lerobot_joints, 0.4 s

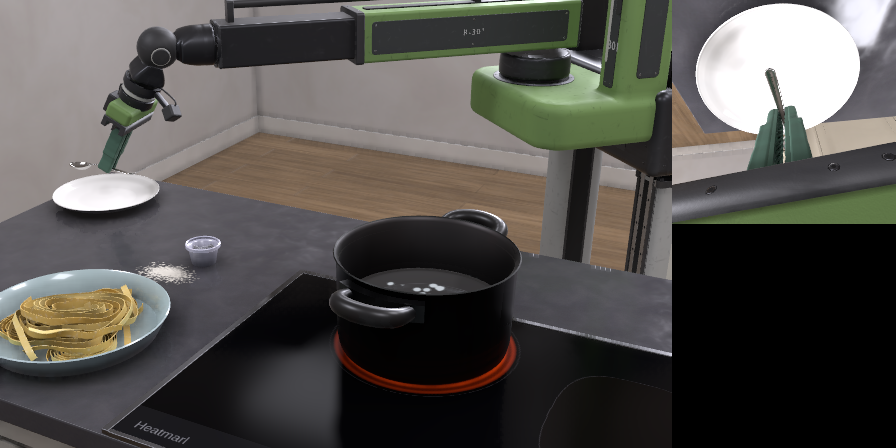R joints 0 232 -17 -67 -143, 904 -64 71, 40 -26 -88, 55 83 0, 6. Torso joints 702. Camera 982 1586 624, -28 -88 -39, -95 31 0
{"j1.pos": -0.3, "j2.pos": 232.2, "j3.pos": -16.8, "j4.pos": -66.5, "j5.pos": -142.6, "grip.pos": 5, "t1.pos": 702.3}

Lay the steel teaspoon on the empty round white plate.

{"j1.pos": -0.4, "j2.pos": 230.2, "j3.pos": -17.1, "j4.pos": -66.2, "j5.pos": -142.4, "grip.pos": 0, "t1.pos": 655.0}
